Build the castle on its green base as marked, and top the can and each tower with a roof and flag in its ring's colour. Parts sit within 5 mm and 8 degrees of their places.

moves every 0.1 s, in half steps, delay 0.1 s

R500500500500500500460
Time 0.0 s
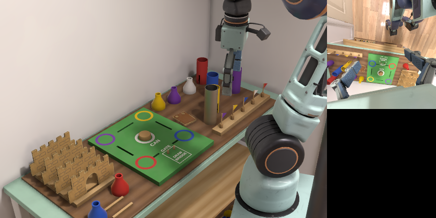C533 R550660534501600499469500405138e596571462

R486504497500496500460
R467512493500490500460
R437524489500480500460
R408534484500470500460
R390538482500466500460e445490544
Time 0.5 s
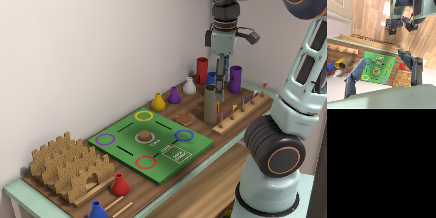C533 R540664532501600499480500402101e592570464

R386540480501466502460e438492544
R390538479501466502460e433494540
R396534480501468502462e458508559
R400534483499468503500e485528589
R398538484499466503500e475538600
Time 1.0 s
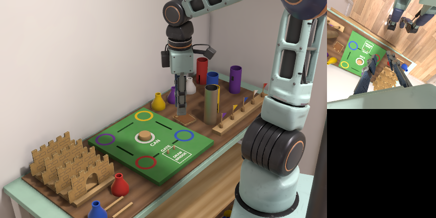C533 R513673527502600500508500400035e576569477

R390540482499466503500e451538593
R379540477501464502500e432540586
R380542479501462502500e422546578
R380544479499462503500
R379546477501462504500
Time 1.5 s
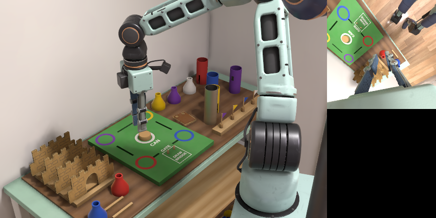C533 R480685521502600499544499410026e561580502

R383548479502464503500
R386554480502464503500
R397564482499468503500
R412572487499472503500
R445566493502482503500
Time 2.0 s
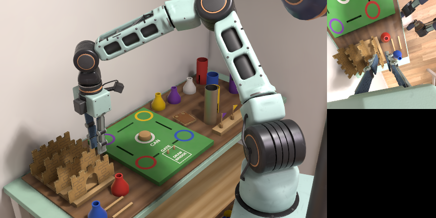C533 R450701516501600499570498429026e534599516

R476552497
R496528501
hold
hold
hold
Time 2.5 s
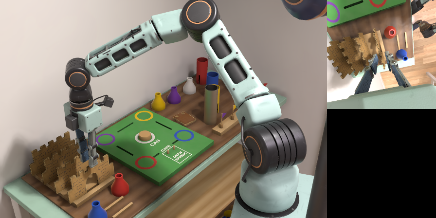C533 R445710515500600500574500433026e525607518

R497512507
R495528511500498500500
R497544509
R499552503500500500500e484520506
R500544500
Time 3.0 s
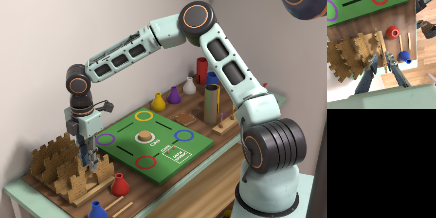C533 R444716516500600500575500434026e524610520

R500530500500500500480
R500514500
hold
hold
hold
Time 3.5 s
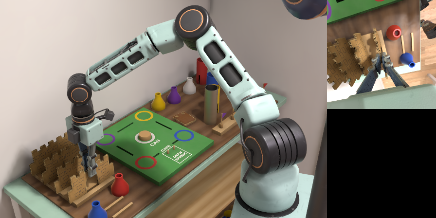C533 R444723516500600500575500433006e522613520

hold
R500498500
R500486500
R501472502
R509458506
R520448516
R548448536501500502500
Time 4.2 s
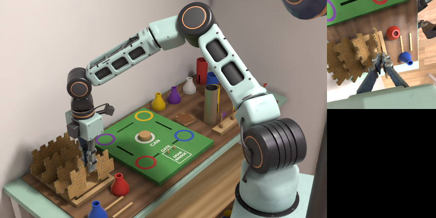C533 R444719517500600500575500433006e524610520

R571456553502500503500
R588466567502500503500
R593476571501500502500e588470502
R598486574503500501500
R595490574504500502500
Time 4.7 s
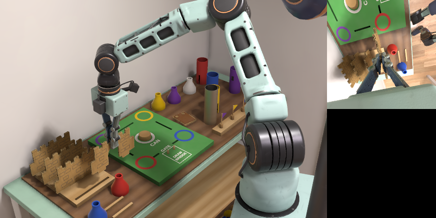C533 R464706532498600502574503433006e545600521

R595494574
R598498574501500502500
R596506573502500503500
R593514571504500502500
R578528559503500501500
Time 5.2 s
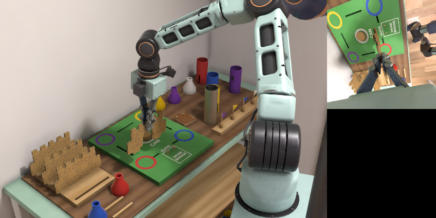C533 R488705550495600504574506433006e569598521

R556542544503500501500e532518508
R531548525e512518511
R511542509e499516513
R501526502e496508508
Re496500501
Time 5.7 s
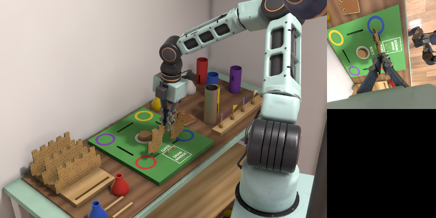C533 R504716562493600505574508434006e576603523

hold
hold
hold
R501504502
R499508503
R499510503
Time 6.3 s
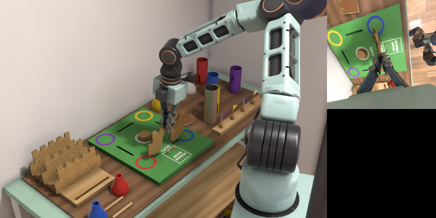C533 R503717562494600506574509434006e576604523

R499512503
R500510500
R503506498
R504502495
R505502497
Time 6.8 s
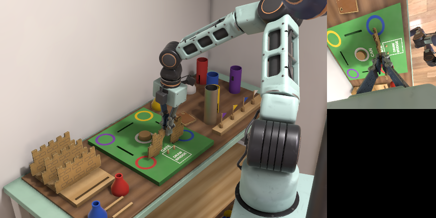C533 R504719562494600506574508434006e576605524

R505502497
R503502498
R503502498500502500500
R502502499499502498500
R500502500
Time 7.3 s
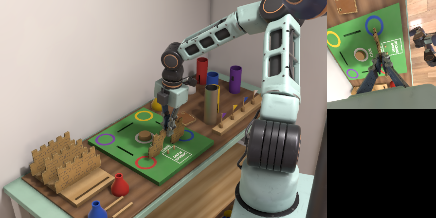C533 R504720561493600506574509433006e576604524

R498504504494500494500
R494506506493500493500
R492508506493500493500
R494508506496498493500
R494506506497498495500
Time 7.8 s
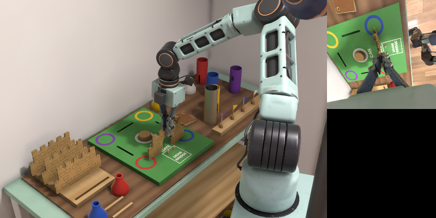C533 R503721562497600502574503433006e573607526

R496506505498500497500
R497506502
R498504501
hold
hold
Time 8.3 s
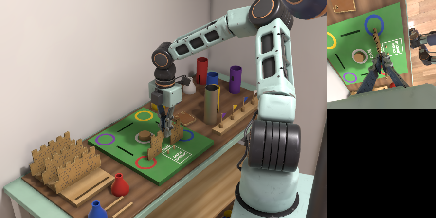C533 R502722563500600500574500433006e570610528

R500502500500500500510
hold
hold
hold
R500488500501500502510
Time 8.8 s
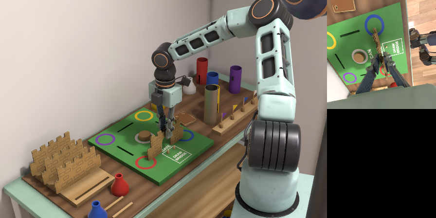C533 R502722563500600500574500433016e570610528

R500468500
R498448497
R490434492
R472434476
R445446450
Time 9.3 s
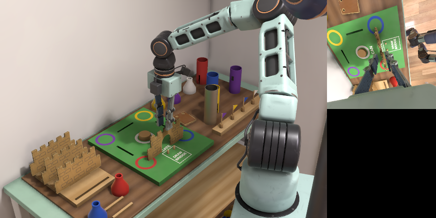C533 R501710562499600501574501433026e572605525

R427464431
R416476421499498498500e439478488
R412484419e433484489
R411488417e434490491
R414488418e434494491
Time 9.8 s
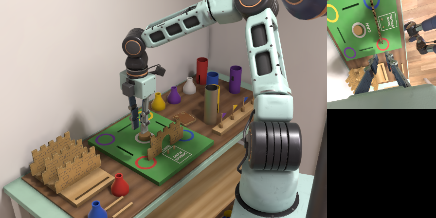C533 R480702542500600501575500434026e559598521

R411488417e430498489
R412490419498500501500e429502487
R412492419e426506487
R412496419e423510486
R411498417e420514481
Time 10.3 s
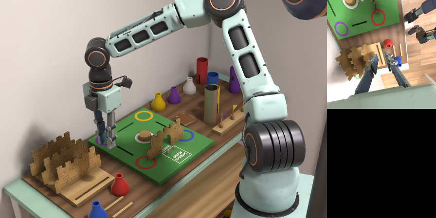C533 R456699520500600500575500434026e539597517

R412504419e420518477
R412510419e416524474
R417522423e418532475
R425536430e423538474
R444542448498500501500e439536480
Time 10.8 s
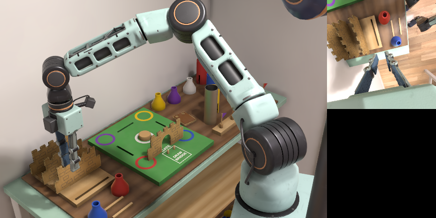C533 R432703498501600500575500434026e516604510

R470542472
R489532491
hold
R500502500
hold
